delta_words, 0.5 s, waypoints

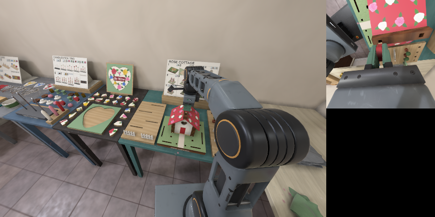R 131 387 449, 0 100 0, 22 0 98, 12. Base. Camera 630, 0 66 75, 100 0 0

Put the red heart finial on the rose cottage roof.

R down 14 tipleft 1 close 5 B500500500
